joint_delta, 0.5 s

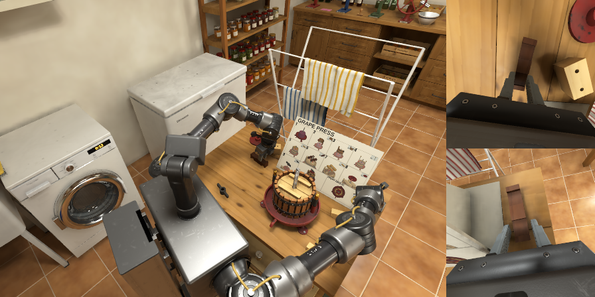R joints 88 7 -121 38 -35 9 -61, 821 -161 807, 54 17 -82, 29 -96 0, 43. L joints 106 22 -132 77 -68 17 59, 604 337 834, -3 20 -98, 99 13 0, 24. Torso joints 649. Base. Camera -53 -415 1825, 36 64 -68, 84 -53 -6

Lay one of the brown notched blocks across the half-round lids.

R500503501504502499498457 B500500500
